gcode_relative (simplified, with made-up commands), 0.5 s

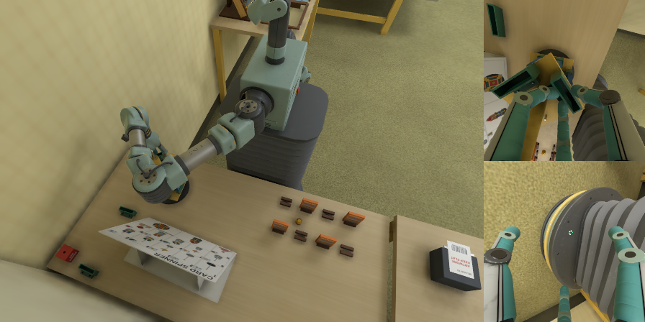R -78 -313 407, -12 48 -87, 42 82 39, 142, tips 0 -82 147, 71 41 147, -71 41 147. L 414 327 934, -2 0 -100, 67 -74 -1, 20, tips 0 21 146, 13 -10 144, -13 -10 144. Base. Camera -128 759 1820, 19 -50 -85, -94 -33 -1

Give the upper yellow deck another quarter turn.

T2 G91 G1 X12.5 Y24.4 Z0.1 A0.0 B-0.2 C29.0 S4.9
